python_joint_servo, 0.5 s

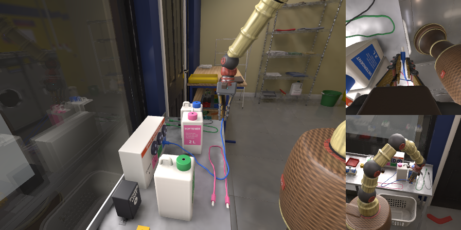R joints 33 15 30 99 15 44 45, 470 -221 147, -1 22 -98, -100 -1 0, 14. Torso joints 296. Camera 383 574 539, 39 -81 -44, -91 -41 -5
arm.servo_j([0.570, 0.263, 0.521, 1.736, 0.266, 0.762, 0.784])
arm.gripper.move(0.014)
torso.move(0.296)

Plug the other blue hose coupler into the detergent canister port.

arm.servo_j([0.785, 0.448, 0.384, 1.491, 0.636, 1.418, 0.613])
arm.gripper.move(0.000)
